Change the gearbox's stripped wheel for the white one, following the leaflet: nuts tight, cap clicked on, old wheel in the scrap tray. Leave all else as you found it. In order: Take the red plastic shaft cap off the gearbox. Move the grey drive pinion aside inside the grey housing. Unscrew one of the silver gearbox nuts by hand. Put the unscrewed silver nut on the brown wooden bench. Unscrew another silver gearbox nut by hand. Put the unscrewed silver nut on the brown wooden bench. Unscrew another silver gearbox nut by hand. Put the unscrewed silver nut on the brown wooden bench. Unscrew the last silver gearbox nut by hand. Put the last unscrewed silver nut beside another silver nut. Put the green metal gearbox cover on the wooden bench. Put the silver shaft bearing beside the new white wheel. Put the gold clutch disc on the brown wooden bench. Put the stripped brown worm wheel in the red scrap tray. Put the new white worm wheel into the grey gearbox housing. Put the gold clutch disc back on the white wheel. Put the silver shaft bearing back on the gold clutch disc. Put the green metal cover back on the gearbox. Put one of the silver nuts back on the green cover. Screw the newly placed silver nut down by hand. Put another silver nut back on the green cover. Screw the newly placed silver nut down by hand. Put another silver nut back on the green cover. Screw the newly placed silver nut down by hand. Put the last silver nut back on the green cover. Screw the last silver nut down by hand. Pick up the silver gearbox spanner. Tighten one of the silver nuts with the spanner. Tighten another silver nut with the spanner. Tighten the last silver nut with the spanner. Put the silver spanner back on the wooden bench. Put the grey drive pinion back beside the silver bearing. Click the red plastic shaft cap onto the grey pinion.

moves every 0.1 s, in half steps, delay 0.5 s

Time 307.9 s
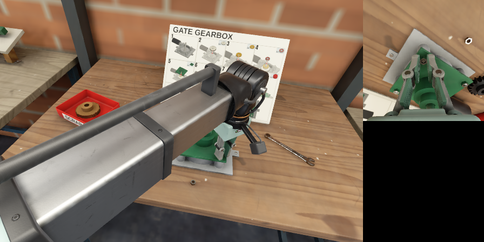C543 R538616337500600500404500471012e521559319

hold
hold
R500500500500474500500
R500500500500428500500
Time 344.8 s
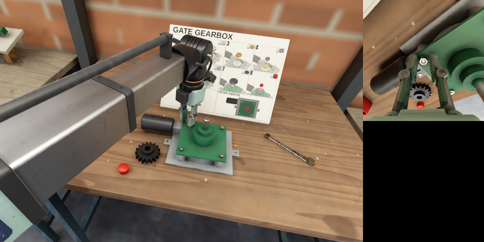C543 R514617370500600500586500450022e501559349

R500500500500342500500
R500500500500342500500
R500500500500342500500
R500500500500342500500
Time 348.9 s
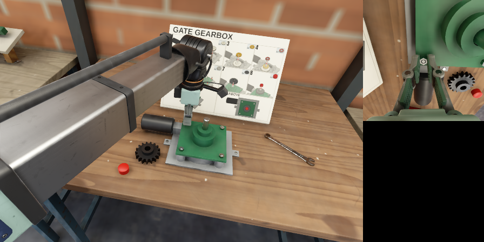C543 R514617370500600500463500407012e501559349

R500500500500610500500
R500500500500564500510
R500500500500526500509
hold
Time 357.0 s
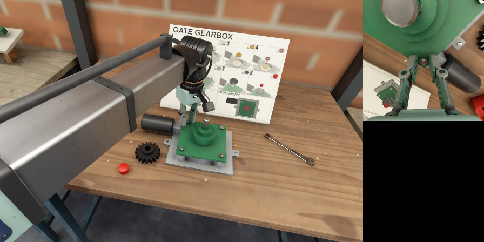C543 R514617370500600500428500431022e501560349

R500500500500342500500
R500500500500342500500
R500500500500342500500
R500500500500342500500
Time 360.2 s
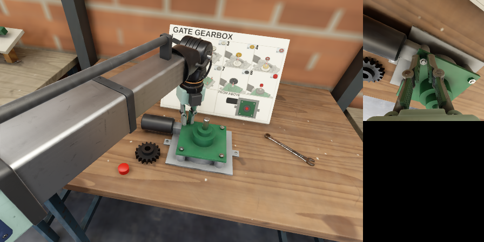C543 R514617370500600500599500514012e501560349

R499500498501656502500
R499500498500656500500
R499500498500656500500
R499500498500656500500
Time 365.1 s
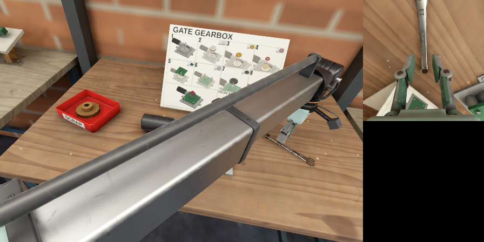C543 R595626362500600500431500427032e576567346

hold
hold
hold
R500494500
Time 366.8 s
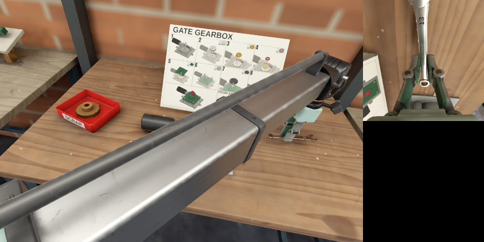C543 R594616362496600497536499407013e577559348

R442476535492342498500
R440486539493342497500
R440496539494342495500
R440504539495344493500
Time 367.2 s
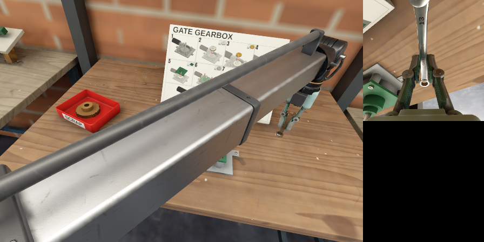C543 R589609365498600491590498457013e570552354

R445510536497344492500
R454514532500344493500
R462516526500346493500
R474516518502346492500
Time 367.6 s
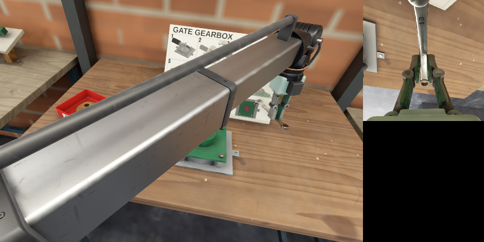C543 R580605371508599490591497542013e556549359

R482514513503372493500
R492508506502418496500
hold
hold
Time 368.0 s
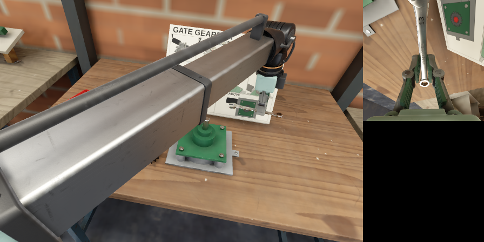C543 R571607377517598500527495596013e544551357

R500500500500496500500
R500500500500498500500
hold
hold
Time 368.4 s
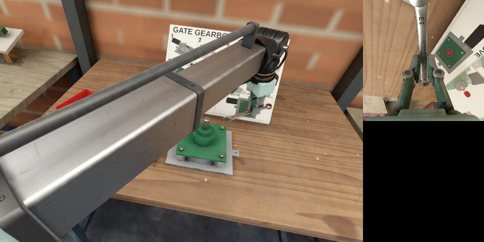C543 R569609379517598512462495592013e543553353

R496510498
R494520495
R490522492
R489518491
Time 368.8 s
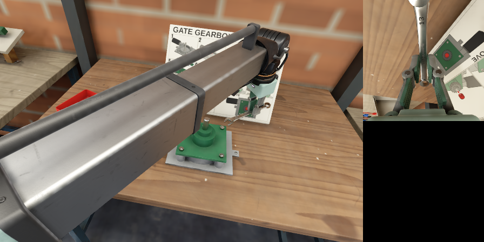C543 R569609379516598513460495591013e543553353

R487510492
R489504495
R491500497
R491500497
R491500494
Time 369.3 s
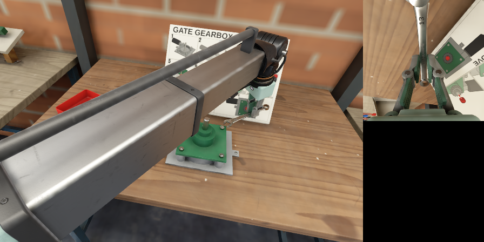C543 R567612378516598513460495591013e541556352

R493500493
R492500491
R492500491500502500500
R495500489500506500500
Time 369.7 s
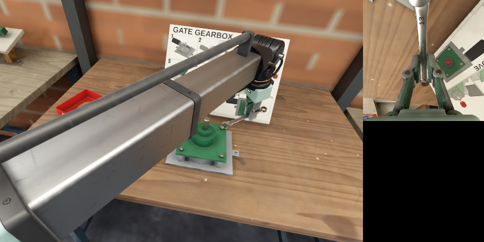C543 R566612377516598513460495591013e540556351

R499500484500514500500
R506500477500526500500
R507498468500540500500
R510500462500548500500
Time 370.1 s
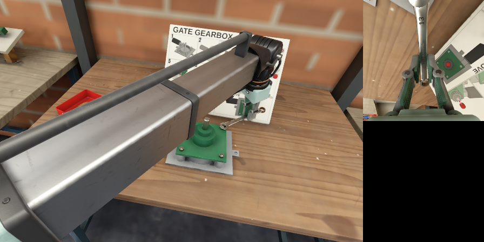C543 R565612376516598513460495591013e539556350

R508498458500552500500
R504500456498552501500
R501498456497554499500
R498498455497554499500
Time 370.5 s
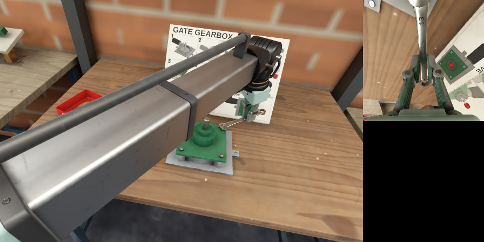C543 R565612373518598511471494596013e538556348

R495498455497554499500
R491498455498554501500
R488500455498556501500
R484498455498556501500
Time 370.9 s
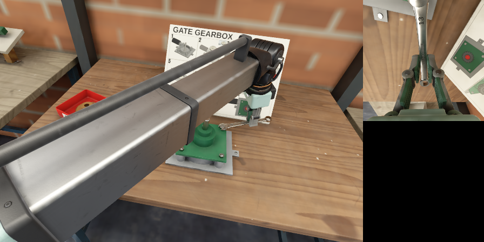C543 R566612366520598506499494600013e538556344

R481498455498556501500
R478498457498556501500
R473498458498556501500
R471498459498556501500
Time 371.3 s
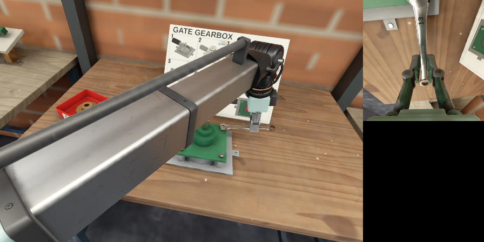C543 R565612360521598500528494596013e536556341

R468500461498556501500
R465500463499556503500
R462500466499556503500
R458498468499558503500
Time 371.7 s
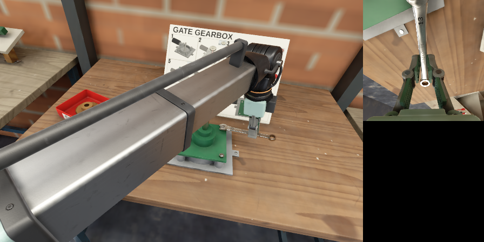C543 R562612354520598494555494584013e534556339

R458498471499558503500
R455498473499558503500
R452498477499558503500
R449498479499558503500
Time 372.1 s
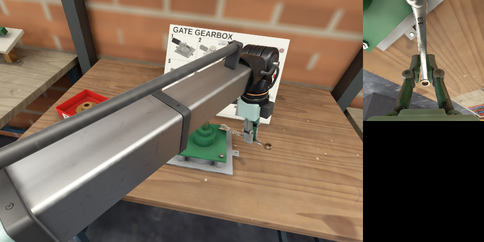C543 R558612348518598489576493564013e531556336

R450498484498554504500
R459498487498542504500
hold
hold
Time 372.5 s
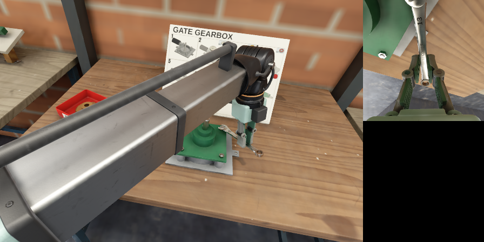C543 R553612345514598484592493539013e528556335

hold
hold
hold
R499500498499490503500
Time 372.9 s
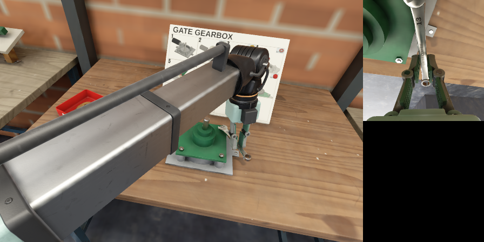C543 R548612343510598481598493519014e525556335

R509500499499476503500
R514500495499476503500
R516498491
R516494484
R514488478
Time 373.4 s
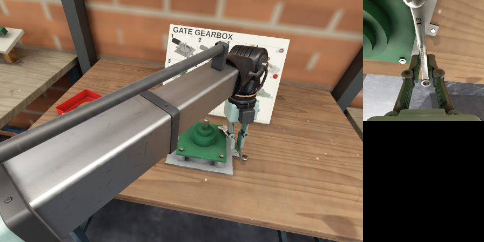C543 R548612343510598481598494518013e525556335

R514476478
R512460479500498500500
R504436485500492500500
R493414486500484500500
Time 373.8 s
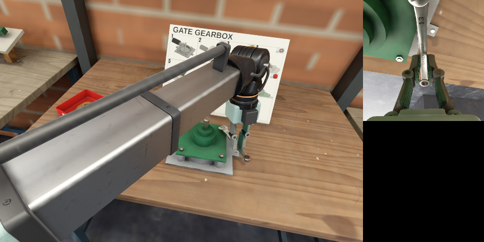C543 R549612342510598482596495527013e527556334

R473392482500470500500
R457382476500456500500
R446398472500444500500
R443428471500434500500
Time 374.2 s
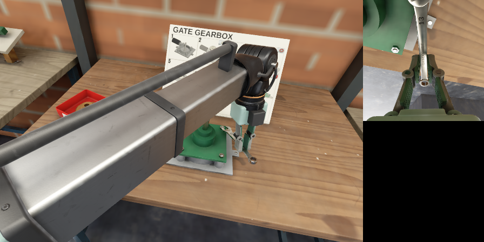C543 R552608339511598482596495528013e529552330

R447484473500428500500
R454534476500428500500
R466584482500432500500
R476614487500438500500
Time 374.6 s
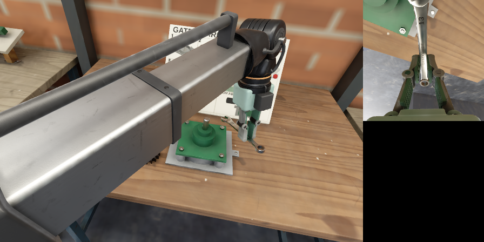C543 R546589335514598485588495548013e522537326

R485616493500450500500
R491596497500464500500
R496560498
R498530501502490499500
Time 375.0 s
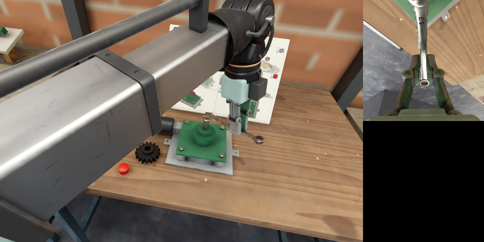C543 R539589332518598490566495575013e511538318

R500512500
hold
hold
hold
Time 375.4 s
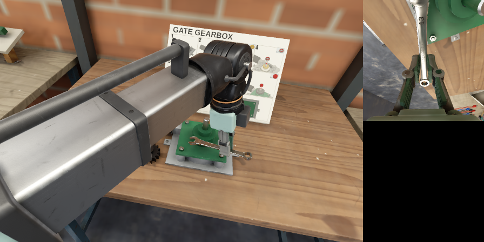C543 R537607331521598496543495590013e508552314

R496510501
R491520501
R485522503
R484516501
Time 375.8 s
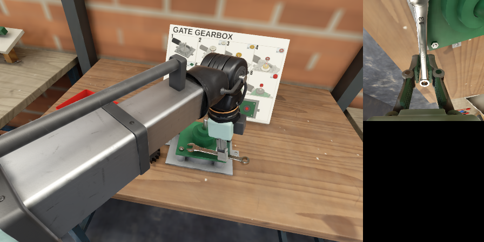C543 R537609331521598497541494591013e508554314

R485510503
R491504504
R492502506499500503500
R492500506
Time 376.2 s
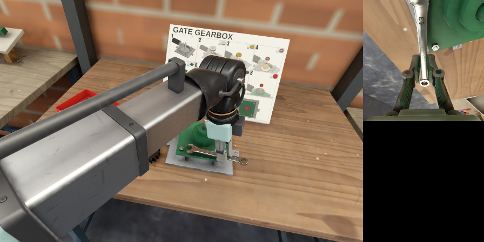C543 R535612331521598496541494591013e507555314

R488500504
R488498501500500500500
R486498500
R486500500
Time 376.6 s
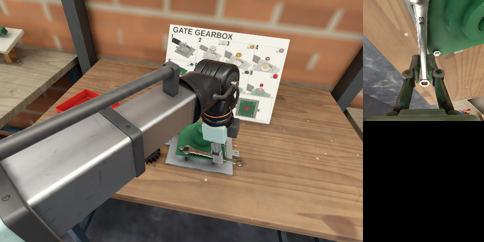C543 R534612331521598496542495591013e506556314

R488500496500506500500
R489500491500514500500
R486500480500526500500
R483500473500538500500
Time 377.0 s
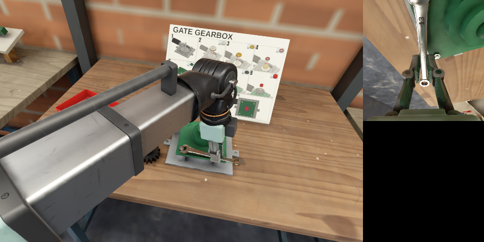C543 R532612332520598496542495591013e504556315

R477500467500548500500
R474500467498552501500
R470500467498554501500
R468500468498554501500
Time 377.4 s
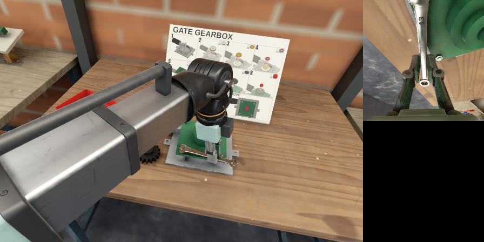C543 R530612331520598495547494588013e503556314

R465500471498554501500
R462500473500554500500
R461500476501554502500
R458500478501556502500
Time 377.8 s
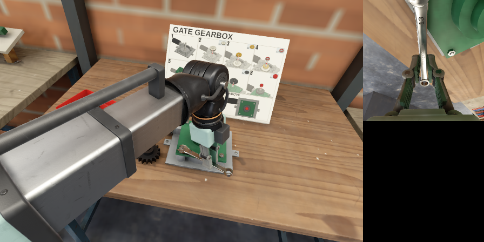C543 R526612325518598489571494570013e500556312

R457500481499556503500
R455500485499556503500
R455498488499556503500
R452498490499556503500
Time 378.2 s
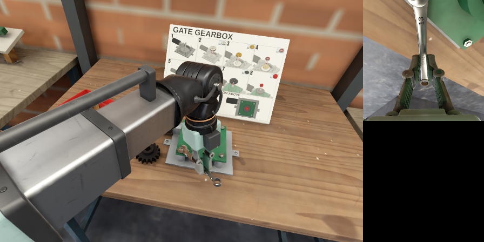C543 R521612321515598485588494546013e497556310

R452500494499556503500
R450500498499556503500
R450500501499556503500
R449500504501556502500
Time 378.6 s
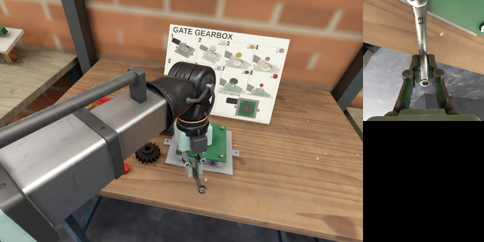C543 R514612319510598481598494519013e494556309

R450500508501558502500
R449500511501558502500
R451500514499558503500
R452500519501558504500
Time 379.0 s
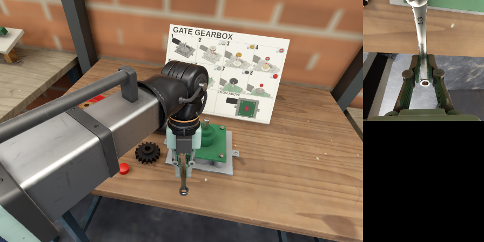C543 R508612318504598479599494490013e491556310

R453498523501558504500
R456498524502554503500
R463500521501542502500
hold
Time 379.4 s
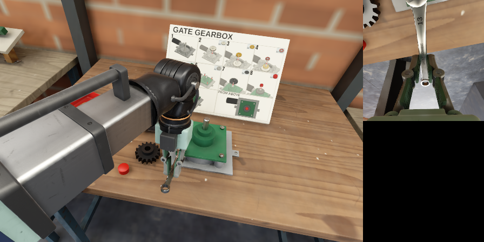C543 R502612319499598479593493465013e488556311

hold
hold
hold
hold
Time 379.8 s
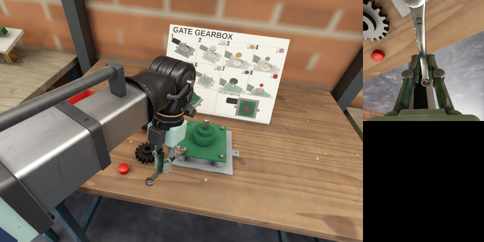C543 R496612322493598480579493440014e486556313

R499500498502490503500
R507498493502478503500
R505498487502478503500
R504498481
R497496475
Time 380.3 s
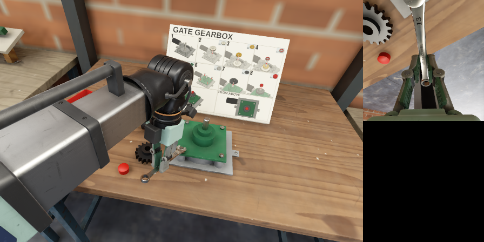C543 R496612322493598480578493438014e486556313

R493490473
R492476474
R497462478500498500500
R521456485500490500500
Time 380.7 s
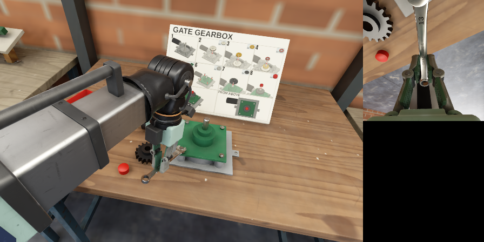C543 R496612321493598480583495444013e486556311

R554458487500476500500
R600468489500454500500
R637482487499436498500
R662494485499420498500
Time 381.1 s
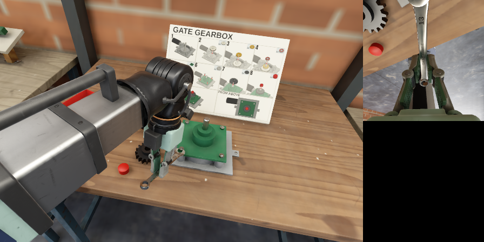C543 R495610317493598481584495446013e485554307

R673504482499410498500
R676514483499408498500
R671520483499412498500
R646526486499428498500
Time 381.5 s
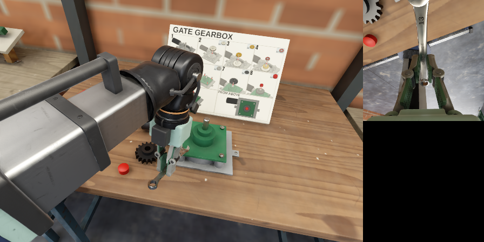C543 R505604315496598480592495460013e494549307

R612526490501446497500
R569520494501466497500
R534512496
hold
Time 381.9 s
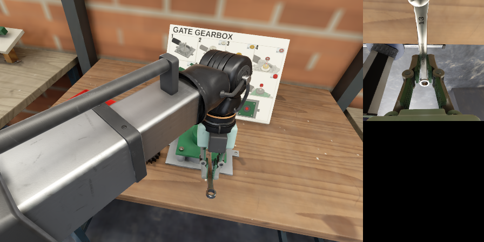C543 R532605312506598480600496507013e514550305

hold
hold
hold
R498510504
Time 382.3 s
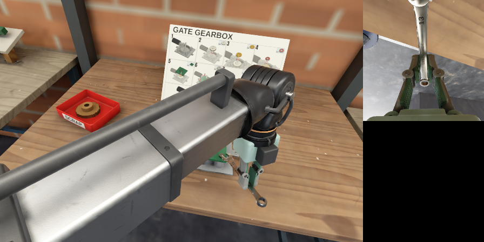C543 R549608310512598483594495535013e524553304

R496520508
R491522511
R489518512
R492510513
R495504511
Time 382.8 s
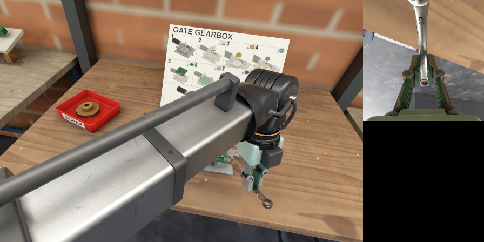C543 R550609310513598483593494537013e524554303

R500502510
R498500508501500502500
R494500509
R491500508
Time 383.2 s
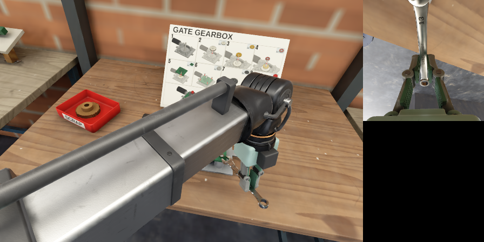C543 R549612312513598483593494537013e523556305

R491500508
R491500508500502500500
R489498505500506500500
R485498503500512500500
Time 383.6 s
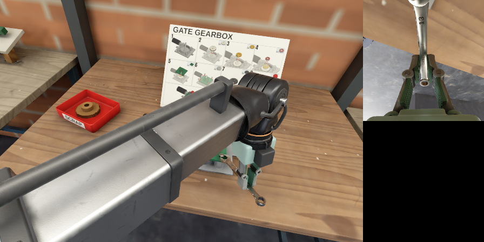C543 R548612313512598483593495537013e523557306

R476498497500526500500
R468500493500538500500
R461500493500548500500
R458500495501552502500
